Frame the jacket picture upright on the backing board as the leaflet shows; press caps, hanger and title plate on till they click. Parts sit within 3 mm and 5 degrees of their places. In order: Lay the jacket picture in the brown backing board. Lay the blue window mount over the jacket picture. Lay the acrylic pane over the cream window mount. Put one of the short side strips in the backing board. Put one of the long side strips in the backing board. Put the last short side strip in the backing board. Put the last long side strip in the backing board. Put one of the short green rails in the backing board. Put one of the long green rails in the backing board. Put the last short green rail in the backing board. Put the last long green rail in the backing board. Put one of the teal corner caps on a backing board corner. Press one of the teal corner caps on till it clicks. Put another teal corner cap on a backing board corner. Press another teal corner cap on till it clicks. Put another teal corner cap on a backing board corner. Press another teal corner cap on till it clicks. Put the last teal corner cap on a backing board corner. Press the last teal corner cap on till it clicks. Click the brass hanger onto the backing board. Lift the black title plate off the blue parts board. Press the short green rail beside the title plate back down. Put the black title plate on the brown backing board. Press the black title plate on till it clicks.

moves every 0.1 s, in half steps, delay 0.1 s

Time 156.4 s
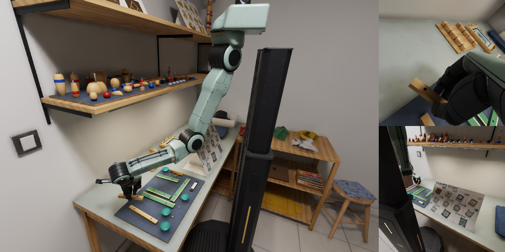C522 R429667423500600500505500600015t520539648i530573649m508572650r486552567e504594437

R500496556500514500500
R499496572500520500500
R499496584500522500500
R499494596502526500500t500506499m499495498
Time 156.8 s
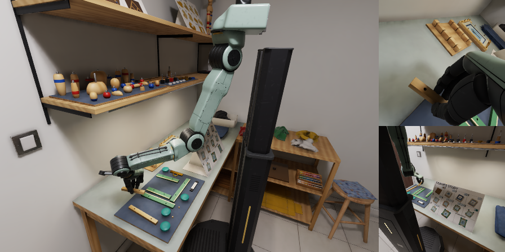C522 R429666435500600499516501599015t520539648i530573649m508572650r486552567e505596442

R502494608502530500500
R502494614502530500500
R504494616502530500500
R506492614502532500500
